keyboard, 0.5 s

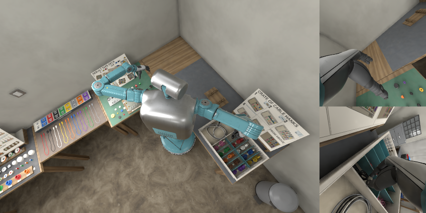R 418 1386 258, -37 92 -7, 52 15 -84, 2, tips 16 35 124, 16 60 125, 7 45 63. L -349 1142 817, 0 100 0, -76 0 -65, 96, tips 15 12 123, 21 -106 124, 4 -106 125. Base. Camera 1450, -16 91 38, 98 17 0

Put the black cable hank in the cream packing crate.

R> z6 thumb 0 -10 2 index 0 10 1
